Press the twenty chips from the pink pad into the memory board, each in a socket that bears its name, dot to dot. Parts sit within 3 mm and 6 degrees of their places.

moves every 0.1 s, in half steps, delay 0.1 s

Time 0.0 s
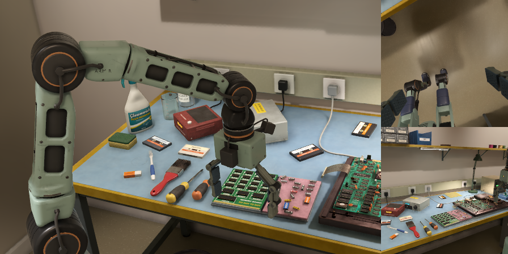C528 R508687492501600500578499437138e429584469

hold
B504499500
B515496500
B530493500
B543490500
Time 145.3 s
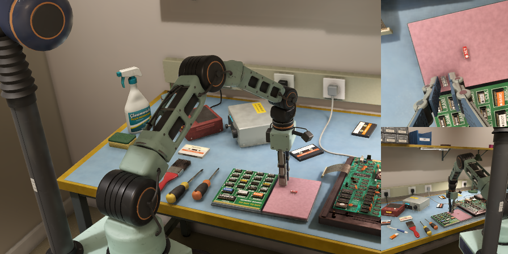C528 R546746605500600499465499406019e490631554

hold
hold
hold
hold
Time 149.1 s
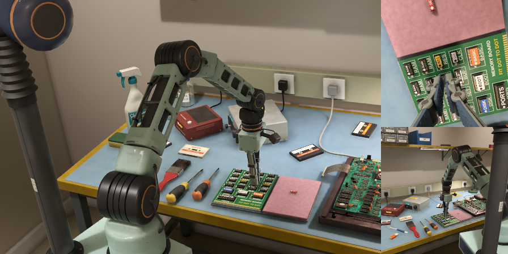C528 R523745606500600499460500408007e476621555

R500494500500500500509
hold
hold
R500496500
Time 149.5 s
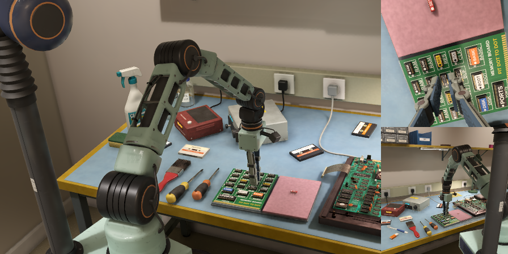C528 R523744606500600500460500408016e476620555

R500482500
R507476497
R520476489500498500500
R538484477500498500503
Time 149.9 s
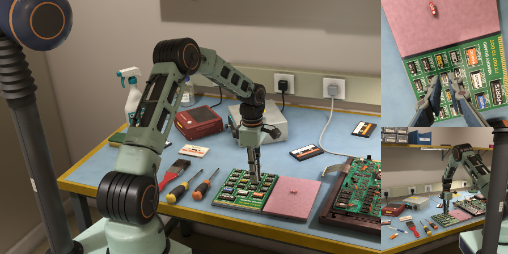C528 R524740606500600499461500408016e476619554

R558492467500498500500
R573500460498496501500
R583502454
R580504456500498500500
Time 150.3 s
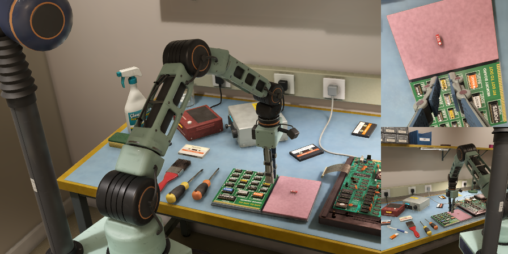C528 R537739598500600499463499407019e482619550

R568508463502496499500
R546514474
R527514486500498500500
R512510493
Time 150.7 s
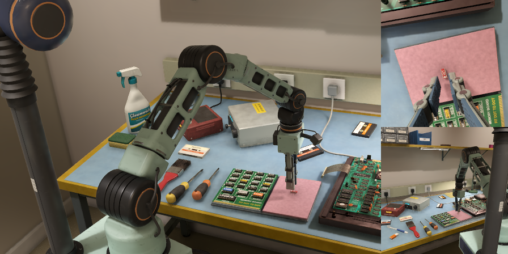C528 R550741591500600499465499406019e491622547

R503506497
hold
hold
hold
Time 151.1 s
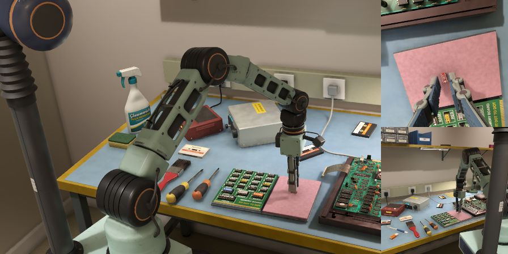C528 R551742590500600499465499406019e492624547

R500508500
R500516500
R500518500
R500514500
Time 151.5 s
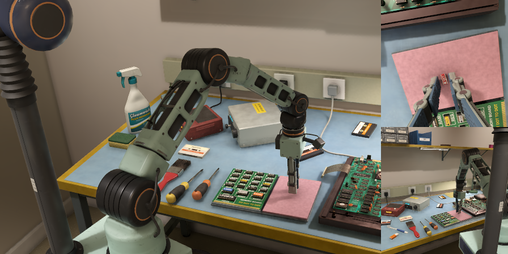C528 R551744590500600499465499406019e493624548

R500508500
hold
hold
R500500500500498500481
hold
